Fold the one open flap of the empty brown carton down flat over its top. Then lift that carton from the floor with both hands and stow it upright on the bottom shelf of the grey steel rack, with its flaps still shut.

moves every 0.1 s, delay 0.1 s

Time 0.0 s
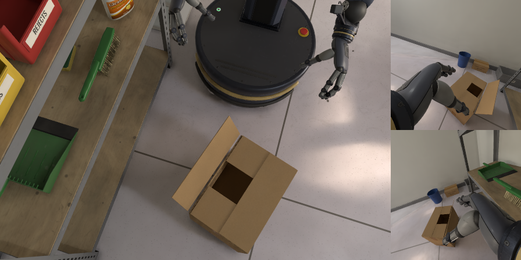C571 R503707403557556439429496430096t515488623i521606624m504606625r487607622l472604602e492639515 L590725369433565464464514592096t515512623i521394624m504394625r487393622l472396602e645646459

hold
R501496494501501499500 L500497495502501501500
R503490486503502498500 L501491487505504503500
R506483476504503497500 L501485478508506505500
R507477468506504496500 L502481472511507507500
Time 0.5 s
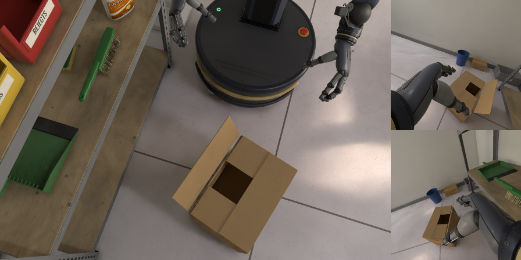C571 R504705399557556440428499431096t515488623i521606624m504606625r487607622l472604602e493640514 L590723366430565470467509594096t515512623i521394624m504394625r487393622l472396602e647646457

R507474464506505495500 L502477468513508508500
R506474464506505494500 L502476466513509508500
R506476467505504494500 L501477469511509508500
R505478471504503495500e509512477 L502479472510507507500
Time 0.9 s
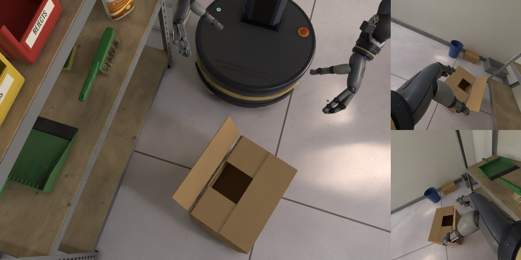C571 R507694384557557441423511437096t515488623i521606624m504606625r487607622l472604602e502646507 L590713353420560490479488597096t515512623i521394624m504394625r487393622l472396602e658644443

R504480474504502495500e498509477 L503482474509506506500e532471438
R503483478503501496500e495507479 L503485478508505505500e521476451
R502486481502501496500e496506482 L505487480506504504500
R502488484501500496500e494505484 L502487484506504505500
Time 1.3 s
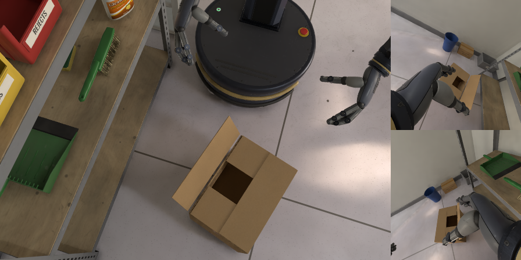C571 R509686373559556442423520440096t515488623i521606624m504606625r487607622l472604602e503650498 L591706343415553505489474596096t515512623i521394624m504394625r487393622l472396602e671633419

R502487485501500496500e489504484 L501487484505504505500
R502484481502500495500e487504479 L502484478506505506500
R503479472502500493500e489505470 L503479469509506508500
R504475466502499492500 L505473462510507510500
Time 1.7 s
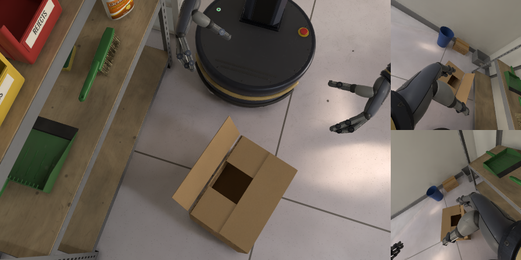C571 R510679365563552443424527440096t515488623i521606624m504606625r487607622l472604602e499652490 L592699335412545515498465594096t515512623i521394624m504394625r487393622l472396602e669634414

R505473465502498491500 L505471460510508512500
R505473465502497490500 L505470460510508512500
R504473465502496490500 L505469460509508512500
R503475469501496491500e484496462 L505472465508507510500
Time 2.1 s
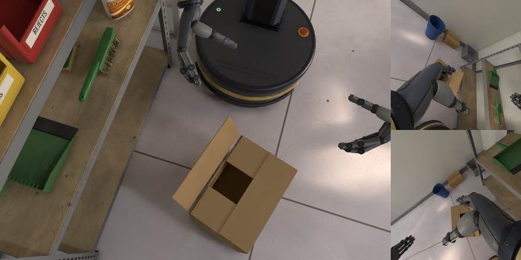C571 R512668350572544447431538439096t515488623i521606624m504606625r487607622l472604602e495654473 L593686318408526531516452587096t515512623i521394624m504394625r487393622l472396602e661633399

R502480475501497493500e483495470 L504478472506506508500
R501487485501498496500 L503486483504504506500
R501494494500499498500 L501493493
hold
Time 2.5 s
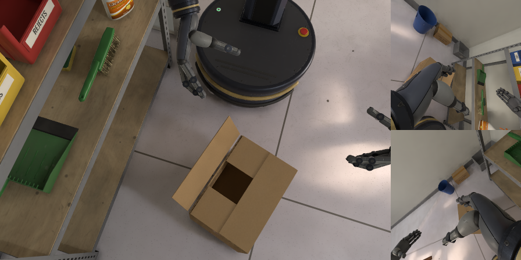C571 R513660341578539450437545437096t515488623i521606624m504606625r487607622l472604602e489652460 L595677308409513539528448581096t515512623i521394624m504394625r487393622l472396602e651629384

hold
hold
Lt505497501i500497499m500499500
Lt534476501i501487494m500492499r500497499
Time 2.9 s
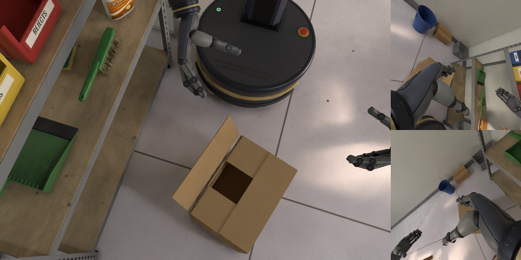C571 R513660341578538450437545437096t515488623i521606624m504606625r487607622l472604602e489652459 L595677308409513539528448581096t515512623i521394624m504394625r487393622l472396602e650629383

Lt557446489i503478488m500478495r499488496l498496497
Lt554419469i505468477m500465486r497475488l494493495
Lt517410453i505474479m500468483r496472484l491487489
Lt486431460m500479486r496480486l490484486
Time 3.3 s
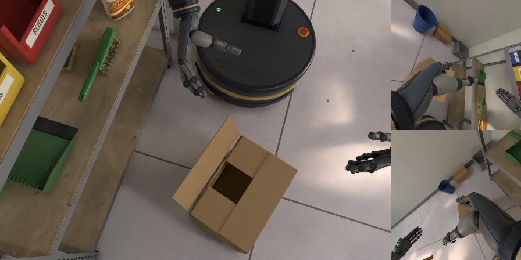C571 R513660341578538450437545437096t515488623i521606624m504606625r487607622l472604602e489652459 L595677308409513539527448581068t578450606i525369610m504366617r486375615l469393601e650629383

Li501494494m501489491r498489491l493488489
Lt488488493i500497496m501494495r499493493
Lt492496499i500497496m500495495r499494493l499497497
Rt505503501i500503499 Lt496498499l500500499
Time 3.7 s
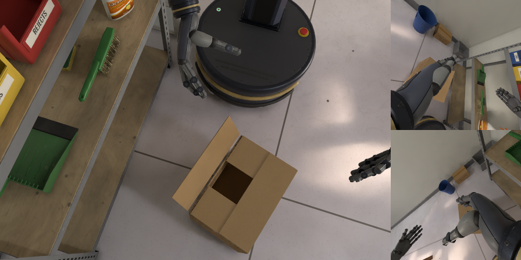C571 R513660341578538450437545437096t515488623i521606624m504606625r487607622l472604602e489652459 L595677308409513539527448581029t559398575i526359601m505349605r483358601l461380589e650629383

Rt534524502i501513494m500508499r500503499 Lm500498498
Rt557554489i503522488m500522495r499512496l498504497 Lr500499499
Rt554581469i505532477m500536486r497525488l494507495 Ll499496495
Rt517590453i505526479m500533483r496528483l491513489
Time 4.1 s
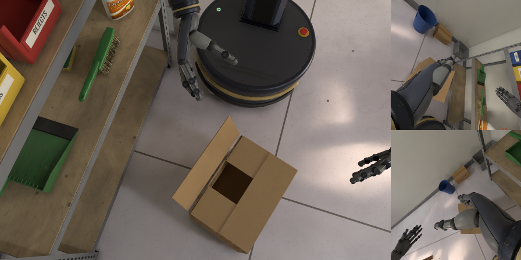C571 R513660341578538450437545437086t560520621i523620617m504621623r487614619l471605602e489652459 L595677308409513539527448581028t556396574i526360601m504347602r482355597l461382591e650629383

Rt486568460l490516486
Ri501506493m501510491r498510492l493512489
Rt490512492i500504496m501507493r499508492
Rt494505497r499507493l499503497
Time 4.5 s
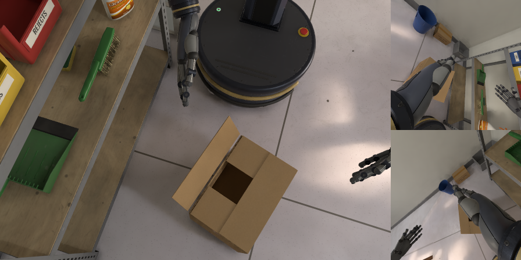C571 R513660341578538450437545437029t560600576i526639602m504649606r483639603l461620589e489652459 L595677308409513539527448581028t556396574i526360601m504347602r482355597l461380588e650629383

Rt496503499l500500499e505501500
Ri500503496e515503499
R500500500i501504495e522504499
Rt501500500l499504495e518503499
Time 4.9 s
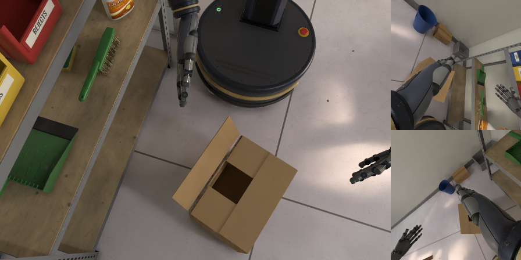C571 R513660341578538450437545437028t556604574i526642599m505653602r483645597l461618591e492653459 L595677308409513539527448581028t556396574i526360601m504347602r482355597l461380588e650629383

Ri501502497
Rt499500500i500502497
hold
Ri500502498
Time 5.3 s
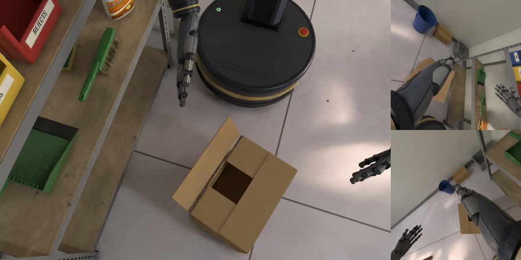C571 R513660341578538450437545437029t556604574i527643598m505653602r483645597l461620589e497653459 L595677308409513539527448581028t556396574i526360601m504347602r482355597l461380588e650629383

hold
R500500500i500502497
R500502500 L500502500
R500505500i500499500e501506500 L500505500e500506500
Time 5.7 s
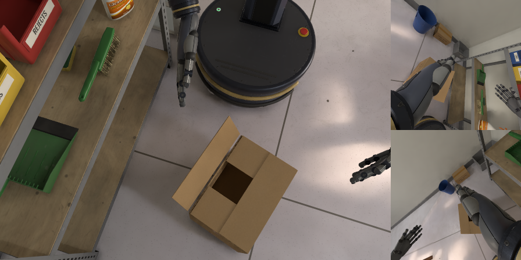C571 R513660341578538450437545437030t555604574i527645596m505653602r483645597l461621588e497653459 L595677308409513539527448581028t556396574i526360601m504347602r482355597l461380588e650629383

R500509500i500499502e501511500 L500509500e501510501
R500512500e500514500 L500512500e502513501
R500514500e500515500 L500514500e501515500
R500518500e500518500 L500518500e500518500
